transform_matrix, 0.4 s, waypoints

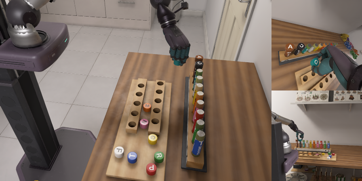R 635 44 166, -1 0 -100, 70 -71 0, 16, tips 15 24 124, 15 66 126, 6 44 69, -10 41 61, -21 40 55. Base. Camera 613 -753 685, -14 74 -65, 98 18 -1
matrix: 0.713 0.701 -0.007 0.635 0.701 -0.713 -0.003 0.044 -0.007 -0.003 -1.000 0.166; gripper: 0.016; thumb: 0.015 0.024 0.124; index: 0.015 0.066 0.126; middle: 0.006 0.044 0.069; ring: -0.010 0.041 0.061; little: -0.021 0.040 0.055
base: 0.000 0.000 0.000

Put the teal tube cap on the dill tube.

matrix: 0.452 0.892 -0.003 0.709 0.892 -0.452 -0.006 0.030 -0.007 0.000 -1.000 0.177; gripper: 0.001; thumb: 0.015 0.030 0.124; index: 0.015 0.061 0.125; ring: -0.010 0.041 0.060
